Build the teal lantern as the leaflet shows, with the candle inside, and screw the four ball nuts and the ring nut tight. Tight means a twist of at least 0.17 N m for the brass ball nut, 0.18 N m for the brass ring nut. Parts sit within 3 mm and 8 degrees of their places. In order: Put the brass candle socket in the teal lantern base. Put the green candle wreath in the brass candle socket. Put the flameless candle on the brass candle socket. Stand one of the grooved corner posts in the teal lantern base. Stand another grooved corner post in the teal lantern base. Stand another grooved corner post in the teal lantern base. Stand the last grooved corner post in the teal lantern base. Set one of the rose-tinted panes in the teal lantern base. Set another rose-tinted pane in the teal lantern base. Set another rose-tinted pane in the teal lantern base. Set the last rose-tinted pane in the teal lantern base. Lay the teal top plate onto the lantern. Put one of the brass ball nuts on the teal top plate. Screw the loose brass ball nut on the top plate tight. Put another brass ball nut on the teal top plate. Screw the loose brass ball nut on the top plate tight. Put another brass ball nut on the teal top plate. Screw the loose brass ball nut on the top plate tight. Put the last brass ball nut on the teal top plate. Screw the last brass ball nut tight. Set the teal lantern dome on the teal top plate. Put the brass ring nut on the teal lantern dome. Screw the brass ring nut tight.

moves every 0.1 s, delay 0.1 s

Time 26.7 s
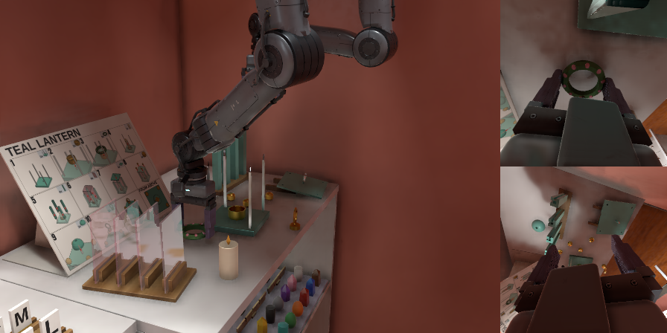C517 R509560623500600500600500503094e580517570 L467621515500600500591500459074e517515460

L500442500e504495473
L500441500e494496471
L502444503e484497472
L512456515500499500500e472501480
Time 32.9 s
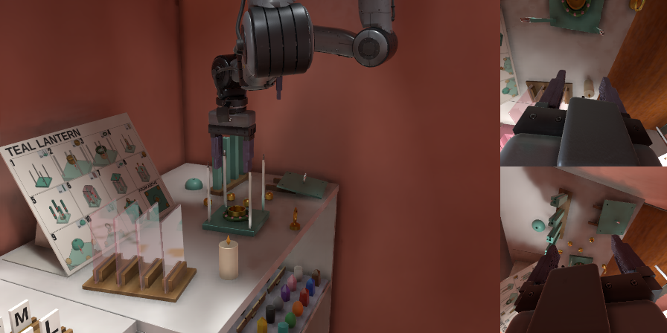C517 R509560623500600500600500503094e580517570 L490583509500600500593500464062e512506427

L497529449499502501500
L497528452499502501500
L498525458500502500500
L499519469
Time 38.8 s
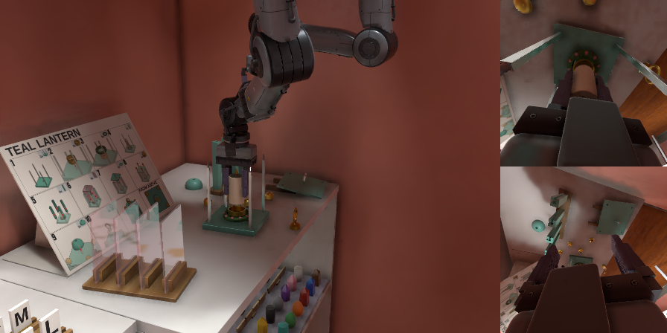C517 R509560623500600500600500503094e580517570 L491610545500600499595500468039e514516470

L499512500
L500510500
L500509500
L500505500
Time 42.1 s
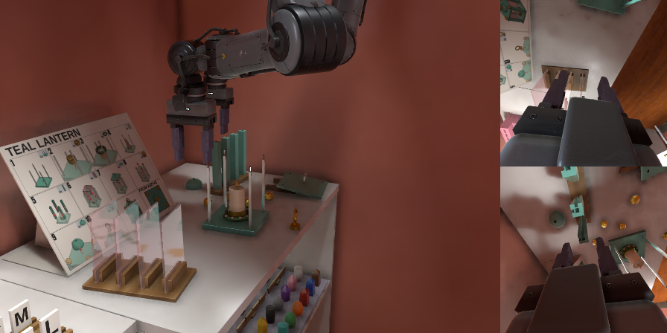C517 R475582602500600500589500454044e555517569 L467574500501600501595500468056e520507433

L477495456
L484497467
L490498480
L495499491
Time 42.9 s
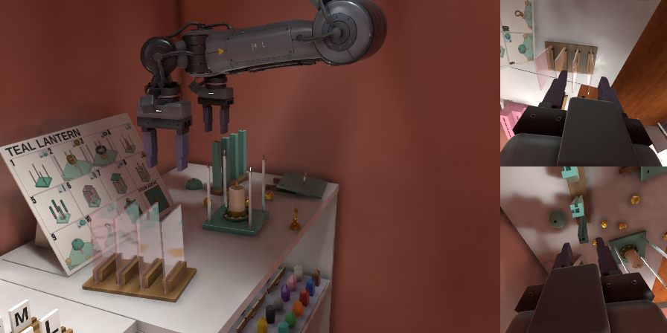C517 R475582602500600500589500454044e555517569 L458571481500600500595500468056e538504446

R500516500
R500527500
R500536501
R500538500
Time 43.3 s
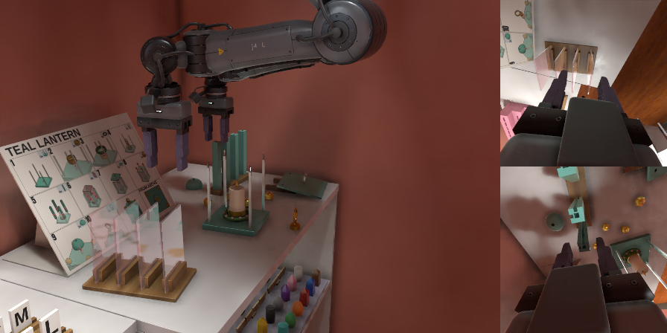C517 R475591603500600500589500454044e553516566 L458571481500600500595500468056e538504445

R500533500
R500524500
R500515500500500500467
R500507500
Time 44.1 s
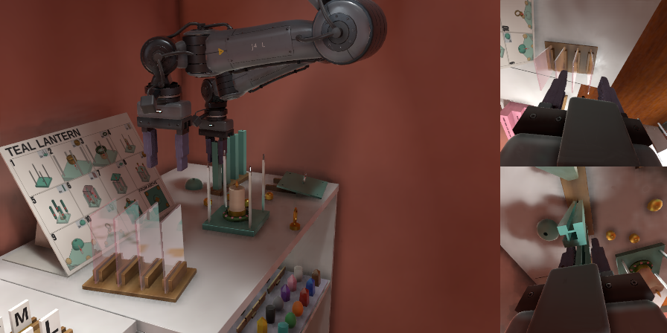C517 R475605603500600500589500454023e546515563 L458571481500600500595500468056e538504446

hold
R500500500
hold
hold
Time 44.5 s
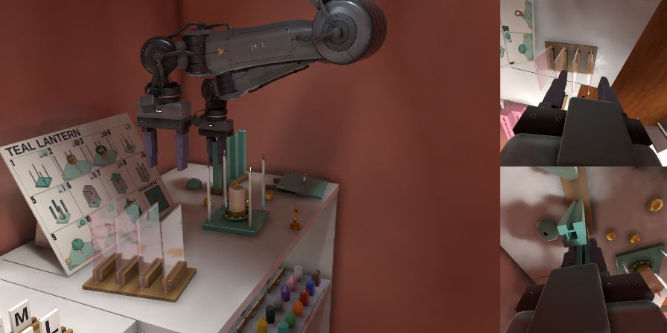C517 R475605603500600500589500454022e546515563 L458571481500600500595500468056e538504446

hold
hold
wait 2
R500493500
R500484501
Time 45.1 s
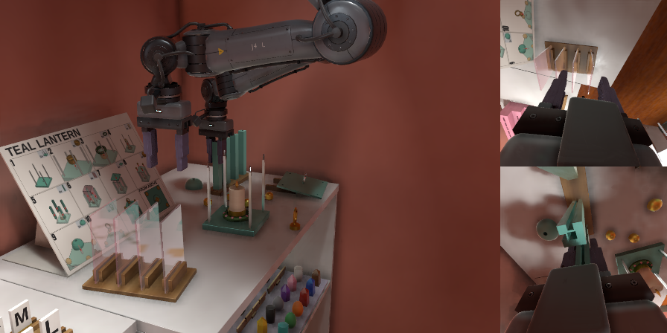C517 R475605602500600500589500454023e546515563 L458571481500600500595500468056e538504446

R500470501
R501457500501499500500
R505452494501494500500
R510453486500486499500
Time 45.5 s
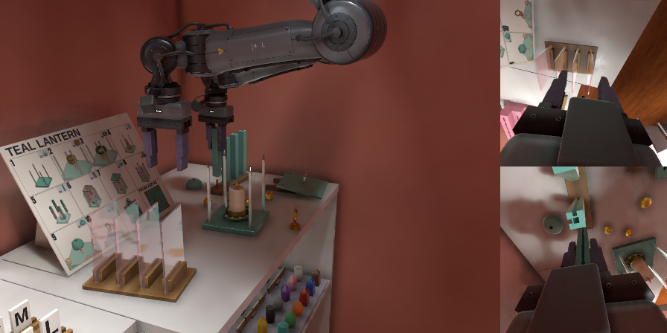C517 R475592603499600501589501454023e552516565 L458571481500600500595500468056e538504446

R516465474499474499500
R522476465499465499500
R526483461499461499500
R526484462500460500500
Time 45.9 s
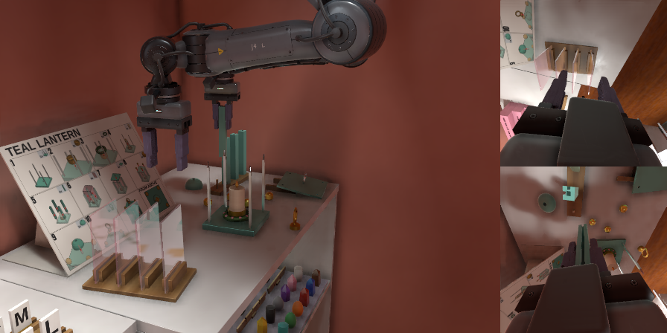C517 R482576592500600501599500489023e567518571 L458571481500600500595500468056e538504446

R525483461500460500500
R525483461499460499500
R524484462499460499500
R524484462500461500500e526494503
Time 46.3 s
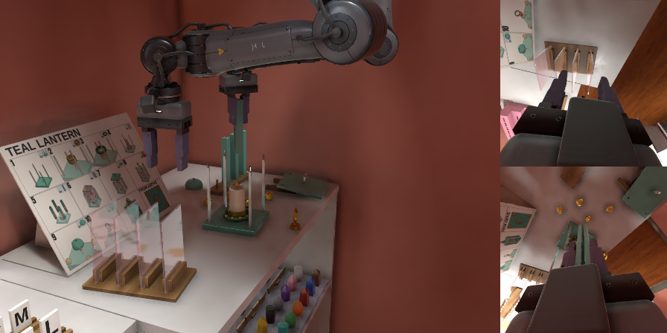C517 R493568575500600501587500549023e582516574 L458571481500600500595500468056e538504446

R524484463500463500500e523494504
R522486466499465500500e517495505
R516490475499474500500e510497504
R510493485500484499500e505498502
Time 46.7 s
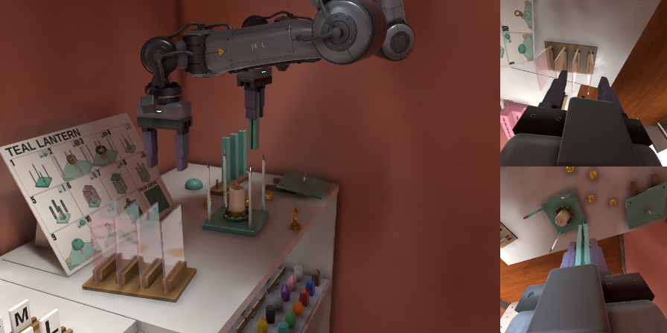C517 R504561559499600500546500589023e592514577 L458571481500600500595500468056e538504446

R504497493500493499500
R501499498500498500500
hold
hold
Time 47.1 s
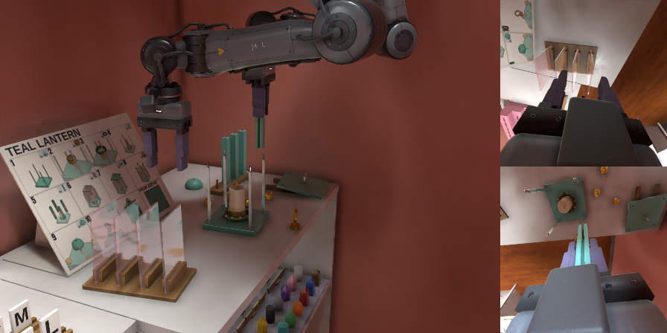C517 R507560555500600500533500595023e594513577 L458571481500600500595500468056e538504446

R503502499
R506505498499501499500
R506506499
R502506499
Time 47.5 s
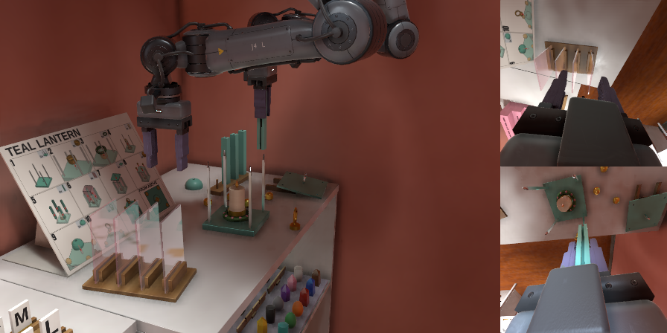C517 R508561554500600500533500594023e595513577 L458571481500600500595500468056e538504446

R501507500
R500508500
R500507500
R500506500
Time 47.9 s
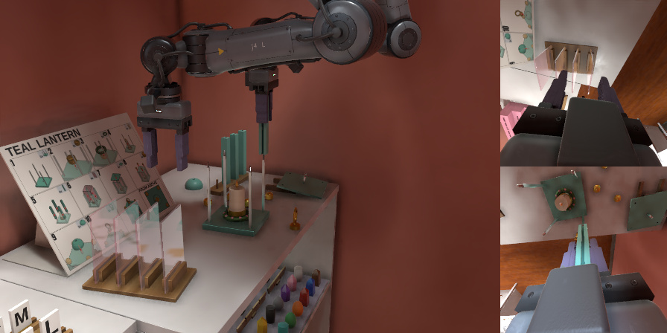C517 R509564554501600500533500594023e596512577 L458571481500600500595500468056e538504446

hold
hold
hold
R500505500
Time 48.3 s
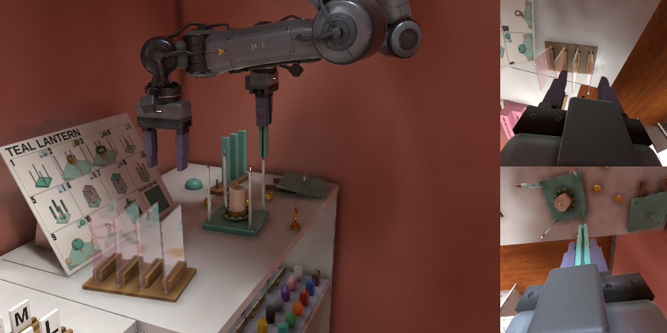C517 R509566554501600500533500594023e596512576 L458571481500600500595500468056e538504446

R500511500
R500517500
R500522500
R500529500
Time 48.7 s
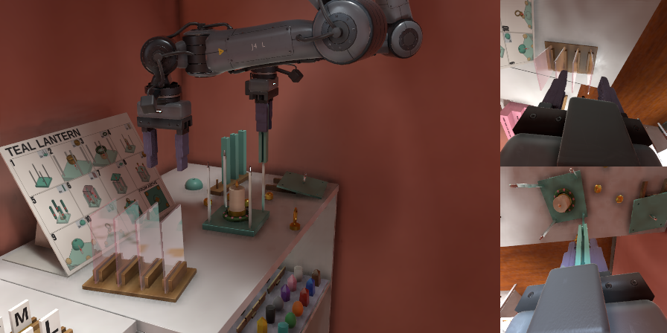C517 R509570554501600500533500594023e596512576 L458571481500600500595500468056e538504446

R500534500
R500536500
R499535500
R499535500
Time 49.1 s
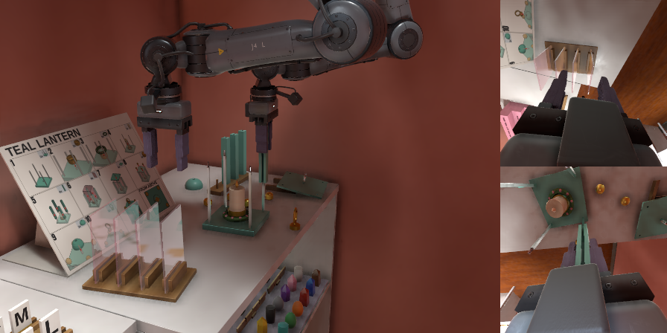C517 R509583554501600500533500594023e595513573 L458571481500600500595500468056e538504446

R499534500
R499529500
R499523500
R499516500
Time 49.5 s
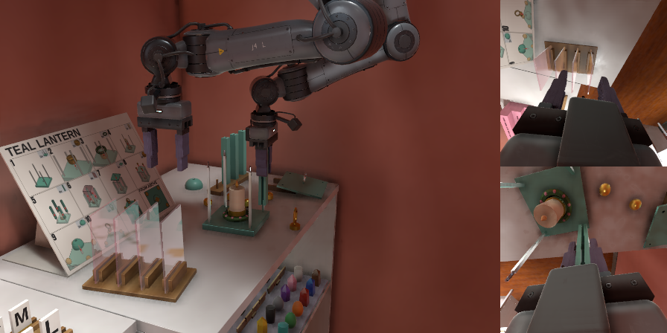C517 R509600554501600500533500594023e592514570 L458571481500600500595500468056e538504446

R499510500
R499504501
hold
hold
R499502500500500500517
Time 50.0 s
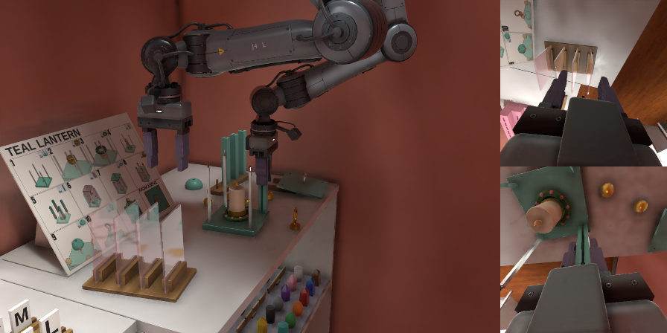C517 R509605554500600500533500594023e591515569 L458571481500600500595500468056e538504446

hold
hold
hold
hold
R501499500
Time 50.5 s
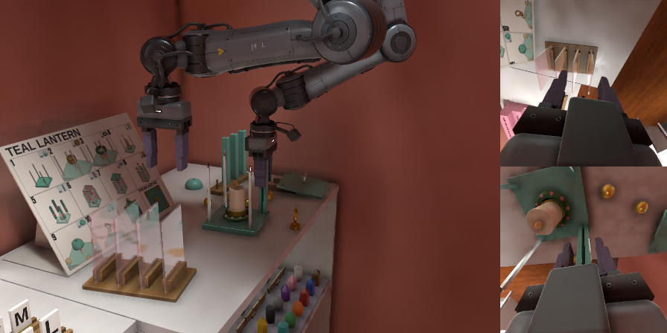C517 R509605554500600500533500594040e590515569 L458571481500600500595500468056e538504446

hold
hold
hold
R500492500
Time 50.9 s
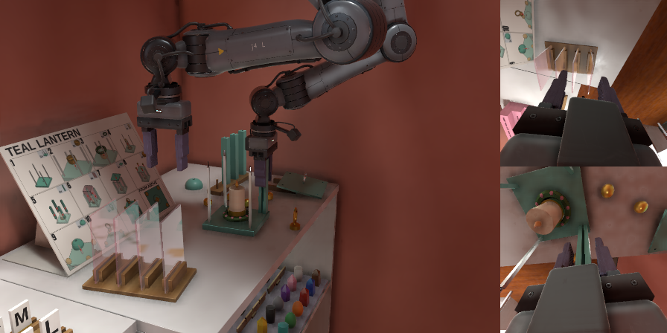C517 R509605554500600500533500594040e590515569 L458571481500600500595500468056e538504446

R500482500
R500469501
R500456501500501500504
R498450505500504500500
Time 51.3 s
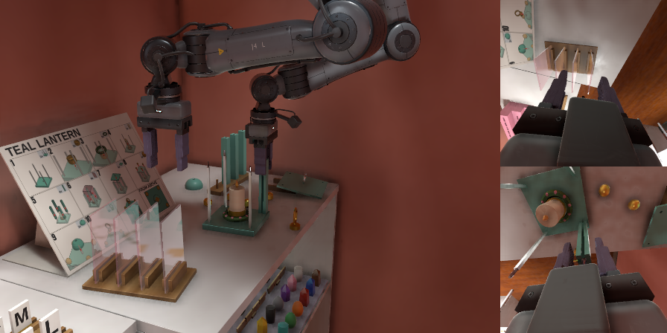C517 R509597554500600500533500594040e593514570 L458571481500600500595500468056e538504446

R495453512500509500500
R487470527500522500500
R481489542500534500500
R478500549500539500500
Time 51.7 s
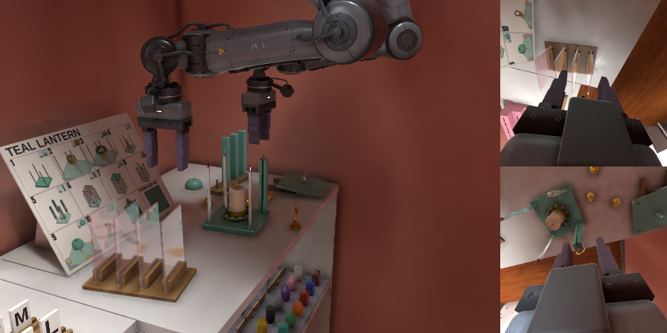C517 R505578563500600500555501583044e595513571 L458571481500600500595500468056e538504446

R478504550500541499500
R478505551501541499500
R477504551501541500500
R477504552501541500500
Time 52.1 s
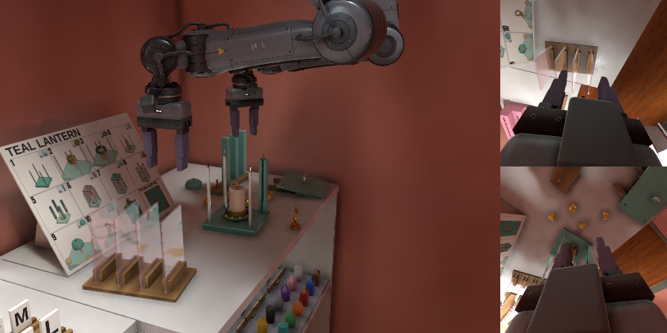C517 R496579582500600500591500542044e583516566 L458571481500600500595500468056e538504446

R477504551501541500500
R478503549501539500500
R480503544500536500500
R485503532500527500500
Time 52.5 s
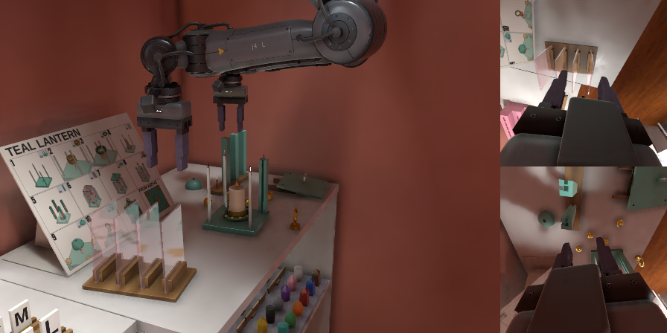C517 R485581607500600500597500474044e565518568 L458571481500600500595500468056e538504446

R491502520501516500500
R497501509501507500500
R499500502
hold
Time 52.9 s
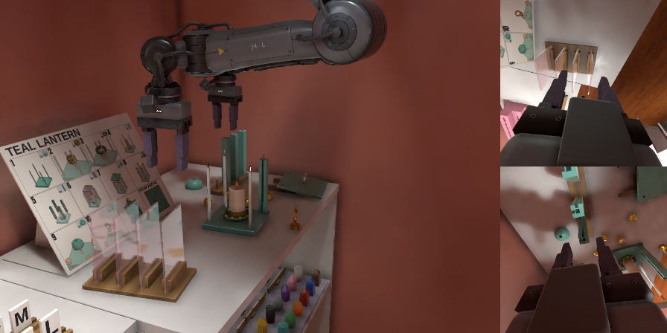C517 R481582615500600500589500454044e556517571 L458571481500600500595500468056e538504446

hold
R500507500
R500516500
R500527500
R500536500
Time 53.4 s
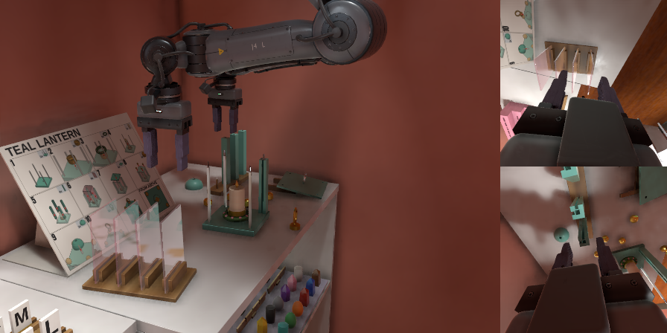C517 R481585615500600500589500454044e554517569 L458571481500600500595500468056e538504446

R500537500
R500533500
R500524500
R500515499501500500467
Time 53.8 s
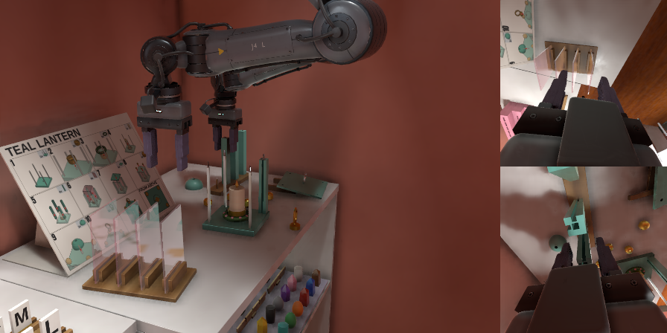C517 R481601615500600500589500454044e548515566 L458571481500600500595500468056e538504446

R500507499
R500502500
hold
hold
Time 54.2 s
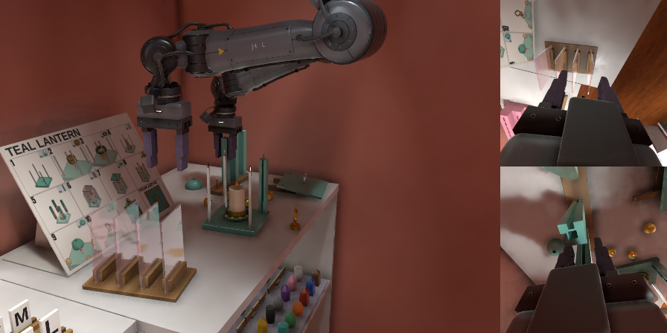C517 R481605615500600501589500454030e546515566 L458571481500600500595500468056e538504446

hold
hold
hold
hold
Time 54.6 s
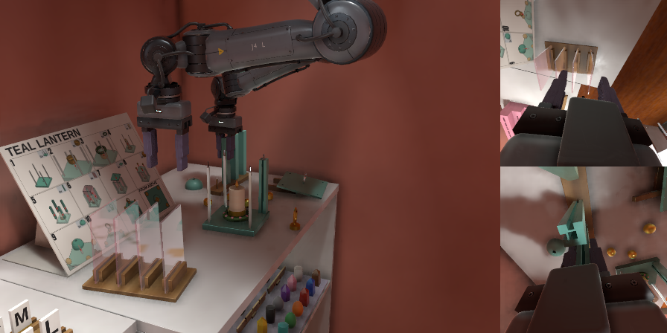C517 R481605615500600501589500454022e546515566 L458571481500600500595500468056e538504446

hold
hold
R500500501500500500500
hold
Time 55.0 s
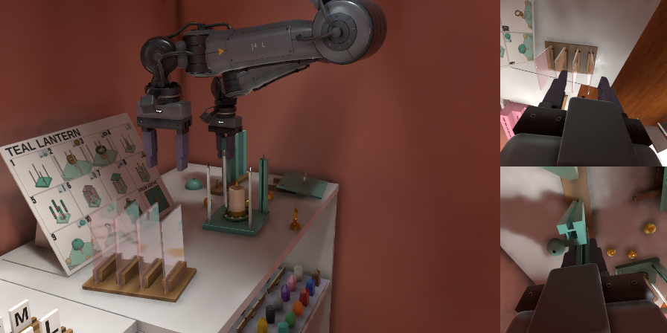C517 R481605615500600500589500454022e546515566 L458571481500600500595500468056e538504446

hold
hold
hold
hold
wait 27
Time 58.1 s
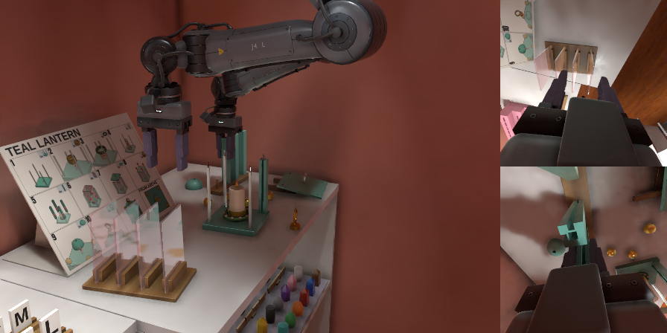C517 R481605615500600501589500454022e546515566 L458571481500600500595500468056e538504446

hold
hold
hold
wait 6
R500492499
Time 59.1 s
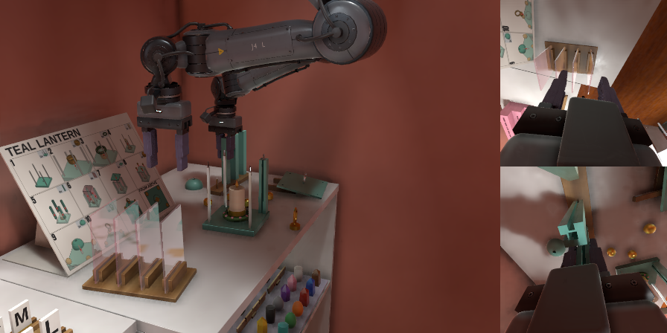C517 R481605615500600501589500454022e546515566 L458571481500600500595500468056e538504446

R500481500
R500466501
R501454499
R502450489
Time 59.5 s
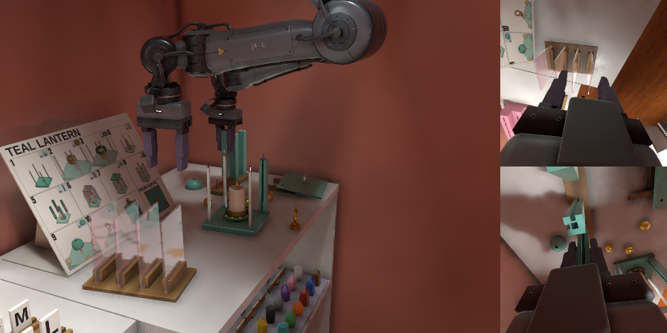C517 R481599615500600501589500454023e550516566 L458571481500600500595500468056e538504446

R505452475499499500500
R509464460499498500500
R512474449500497499500
R512479445500497499500
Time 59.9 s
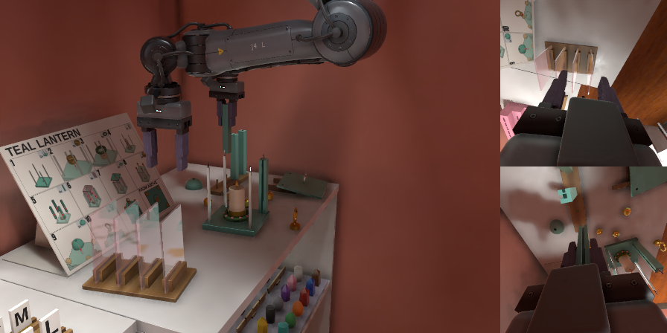C517 R483576605499600501589501455023e563517572 L458571481500600500595500468056e538504446

R512479445499497500500e525498517
R512479445499497500500e518497518
R512480444499497499500
R512482444499497499500
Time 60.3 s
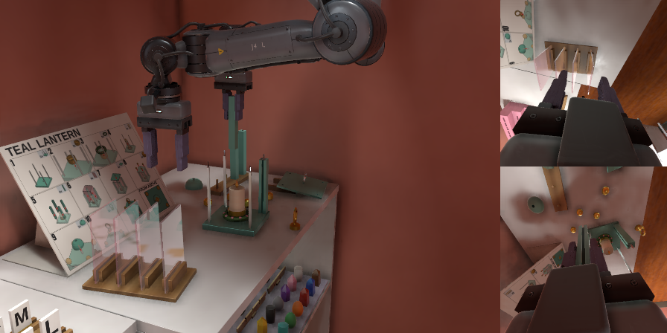C517 R489567580499600501592501460023e574516581 L458571481500600500595500468056e538504446

R513486443
R513491442500498500500
R512495442500497500500
R512497444499497500500
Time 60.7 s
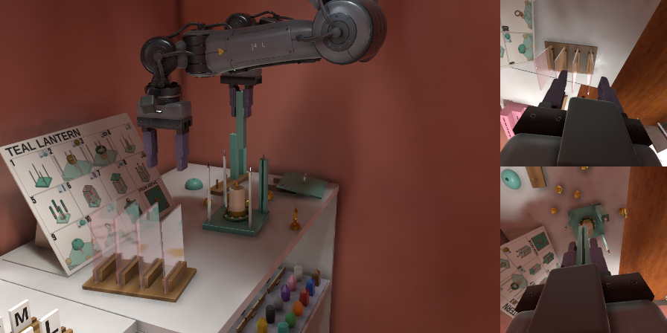C517 R495561555500600501593500463023e573515589 L458571481500600500595500468056e538504446

R511498449499497500500
R507499462
R504500477
R502500489
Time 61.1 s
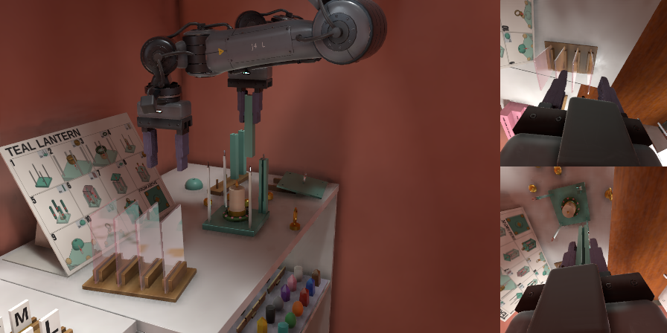C517 R500560534500600501594500467023e566515588 L458571481500600500595500468056e538504445

hold
hold
hold
hold
R499502496500499500500
